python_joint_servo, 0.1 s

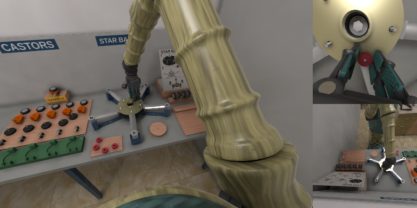R joints 135 -1 4 94 -4 -41 82, 806 -176 91, 1 -1 -100, 97 25 1, 32. Torso joints 577. Base. Head -24 42. Camera 127 -34 625, 68 -30 -66, -40 -91 0
arm.servo_j([2.361, -0.022, 0.071, 1.644, -0.068, -0.709, 1.433])
arm.gripper.move(0.032)
torso.move(0.577)
base.move(0.000, 0.000, 0.000)
head.move(-0.417, 0.725)

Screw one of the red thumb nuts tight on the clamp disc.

arm.servo_j([2.360, -0.021, 0.071, 1.640, -0.063, -0.718, 1.440])
arm.gripper.move(0.038)
head.move(-0.415, 0.725)
